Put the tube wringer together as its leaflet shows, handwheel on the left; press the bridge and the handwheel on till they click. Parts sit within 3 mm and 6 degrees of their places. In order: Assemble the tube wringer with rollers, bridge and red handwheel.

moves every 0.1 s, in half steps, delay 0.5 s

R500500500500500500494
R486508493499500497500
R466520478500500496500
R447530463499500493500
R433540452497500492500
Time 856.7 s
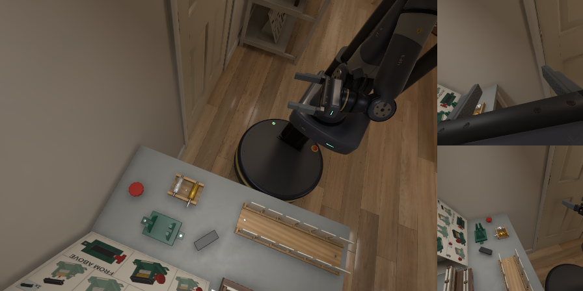C565 R572636357406516531533506594110e634558388

R426544448498500490500
R423546444498498490500
R422548446497498489500
R422548446497498489500
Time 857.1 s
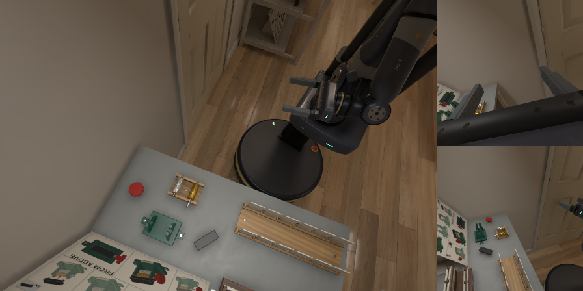C565 R568638355407517531533506594104e634558383

R425546445498498490500
R423546444499500488500
R423546444498500487500
R425546445497498489500
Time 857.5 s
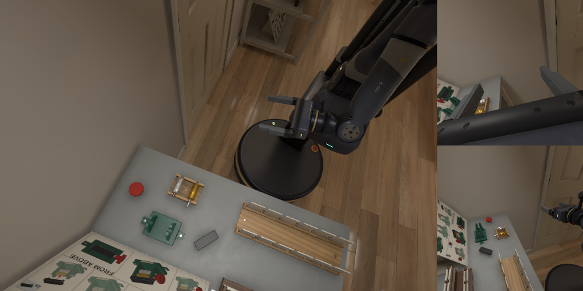C565 R551649343408525531534505594104e625560364

R423546444497498489500
R422546446497498489500
R424546447497498489500
R425546445498498490500
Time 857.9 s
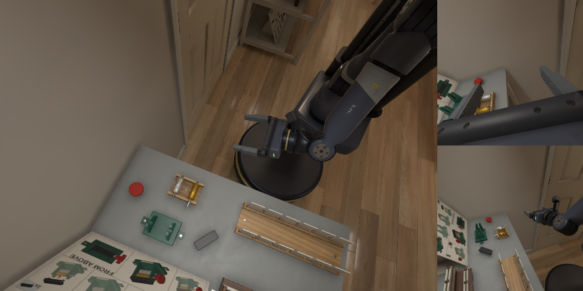C565 R534659331411533532534503594104e612566349

R425548445498498490500
R427550446497498489500
R432550449497500489500
R440550455498500490500
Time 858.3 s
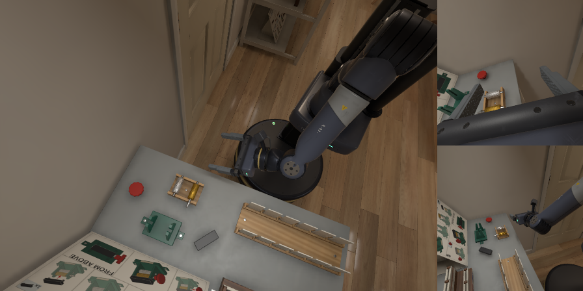C565 R516670319414541531534502594104e600575339

R455548465497498492500
R473542479
R486530488499498497500
hold
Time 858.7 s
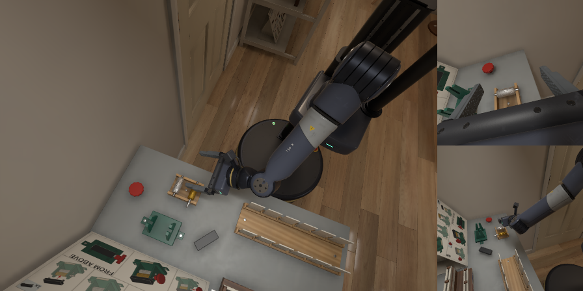C565 R502680309417547530534501594104e588587331

hold
hold
R502500501
hold
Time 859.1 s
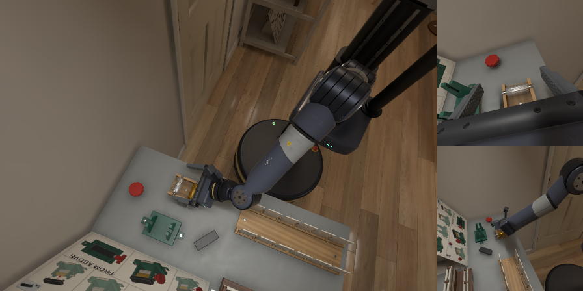C565 R491692301420552529534500594104e580599326

hold
hold
R496524507
R490552511497502501500
R485568512
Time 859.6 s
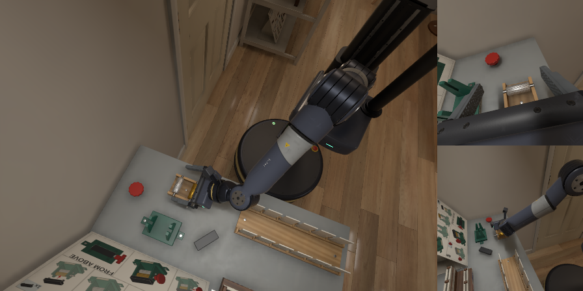C565 R491692301420553529534499594104e579600325

R485568512500502500500
R488554510
R490534506
R494520503
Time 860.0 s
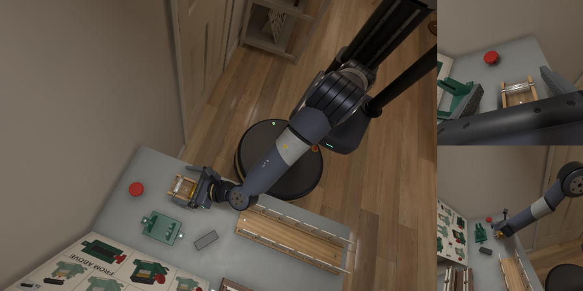C565 R490697301420553529534500594104e579601325

R496514503
R499508502
hold
R501498503
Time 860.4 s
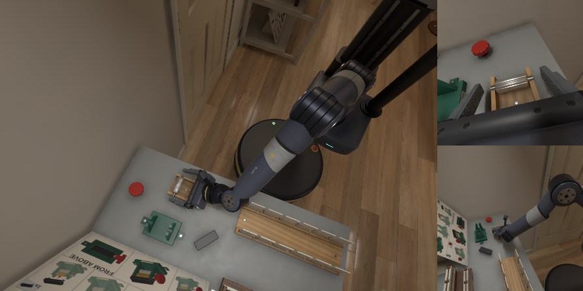C565 R487709303421553530535500593104e573612322

R501498503499500502467
hold
hold
hold
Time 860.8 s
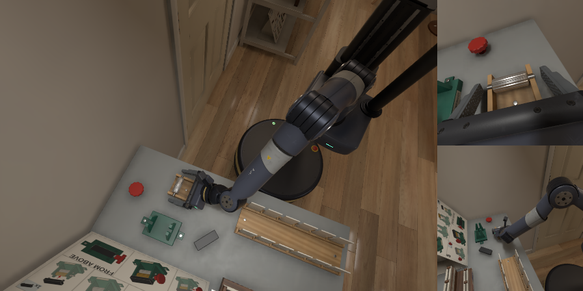C565 R486713304421553530535500594104e572615322

hold
hold
hold
hold
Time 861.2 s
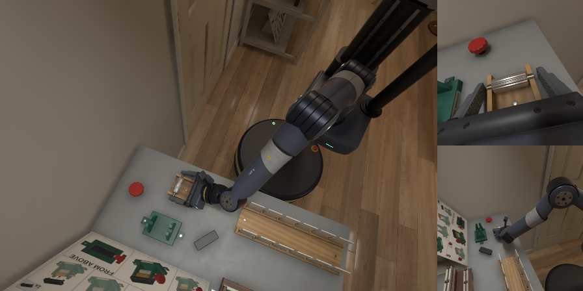C565 R486713304420553530535501594088e572615322

hold
hold
R499496502
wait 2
R501484503
R499470502500498500500
R499464497498488495500
R499464493497476489500
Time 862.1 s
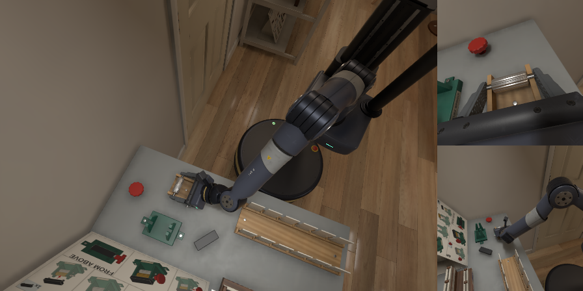C565 R486713304420553530535501594081e572615322

R498464486497468489500
R495466479497464489500
R492468476496464491500
R493470474495464493500
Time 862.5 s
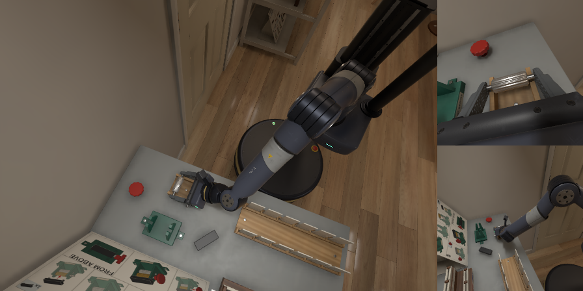C565 R486709304420553529535500594081e573612323

R493472469497462494500
R492474469496462495500
R490476468495462497500
R489476465495464497500
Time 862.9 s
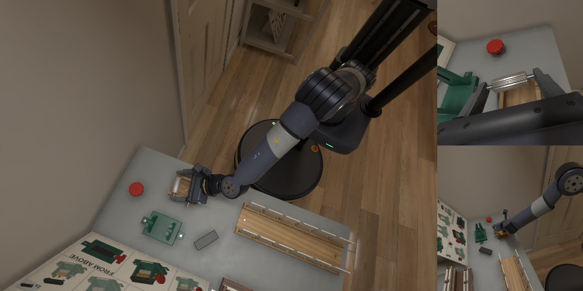C565 R485702300420560510513501599081e574602329

R490480463496464500500
R490480463495462502500
R492482464496462503500
R492482464496462503500
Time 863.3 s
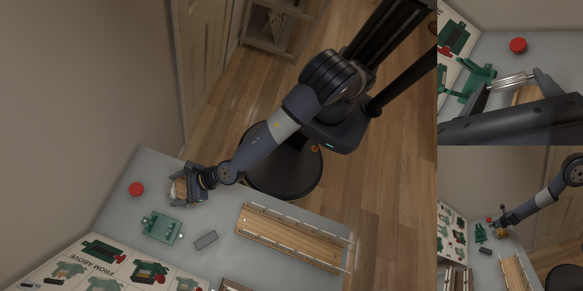C565 R483697294424564486485504599081e574596336

R490484463495462504500
R489484465495464504500
R491482466496464507500
R492484467496464507500
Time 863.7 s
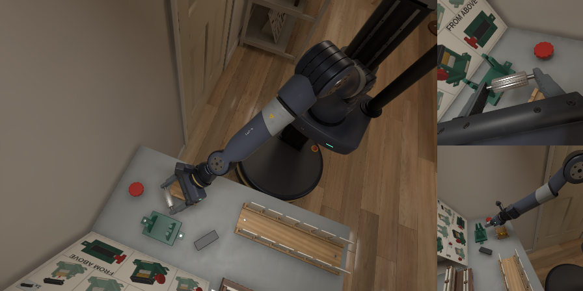C565 R481693286431564466462507592081e572595340

R493486465495462509500
R492492469497464510500
R492494471497466510500
R496498473497470510500
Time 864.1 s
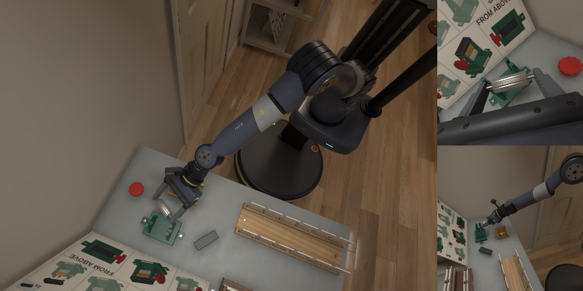C565 R479690278442561446437508577081e568598342

R498506483498476508500
R500514491500484504500
R501510498499492502500
hold
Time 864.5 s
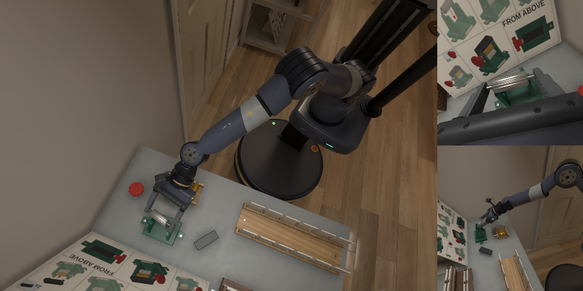C565 R477687270458556429416505553081e563605343

hold
hold
R504514500
R506530501
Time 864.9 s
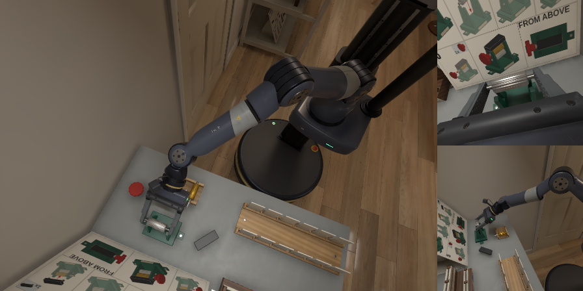C565 R476689265469554421407501537081e559612343

R504530500
R502518501
R502518501
R502528501
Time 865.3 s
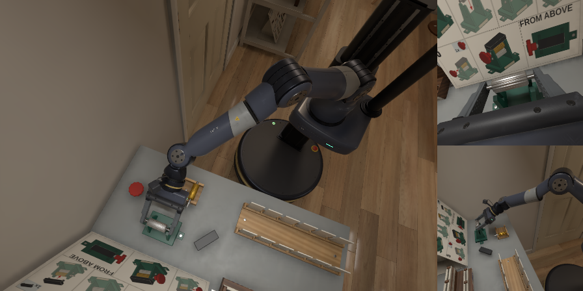C565 R476690265470553421407501536081e558613343

R503528499500500500500
R502528501
R502528501
R502524501
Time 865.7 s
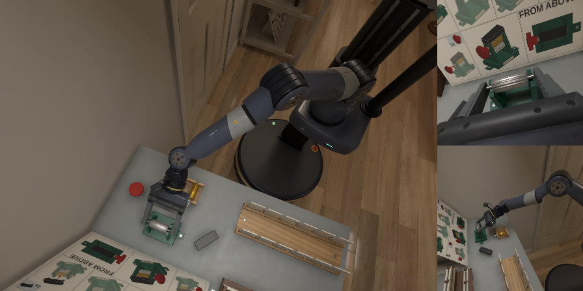C565 R476695265470553421407501536081e557616342

R503518499
R503510499
hold
hold
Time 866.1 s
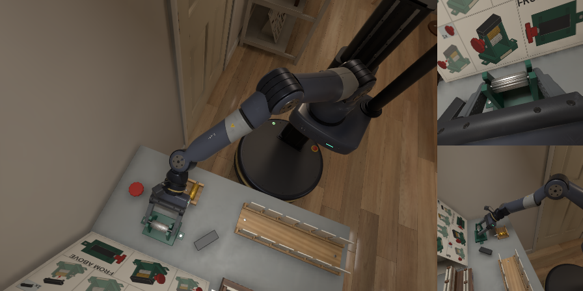C565 R477702265470553421407501536081e556620341

R502498501500500500500
hold
hold
hold
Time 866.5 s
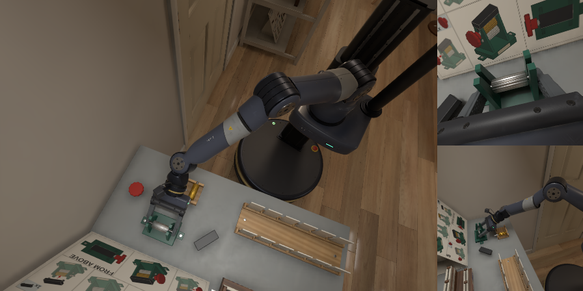C565 R477706265470553420407501536081e555623341

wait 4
R502498501500500500517
hold
hold
hold
R503494504
R505486512
R509476523502502501500
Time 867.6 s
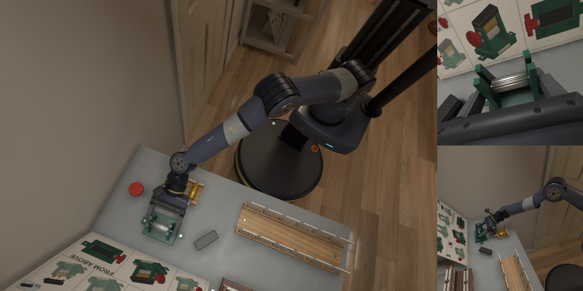C565 R477706265471553420407502535089e555623341

R512466529503506499500
R511464531503514495500
R509470527502524492500
R509480523503530490512
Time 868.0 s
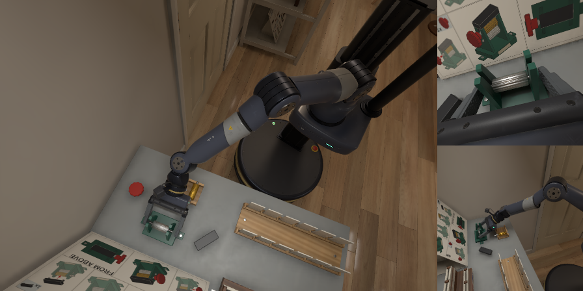C565 R477706265471553420407502536098e555623341

R512486520504532488500
R514488521505534491500
R517490520505536491500
R519492519505534491500
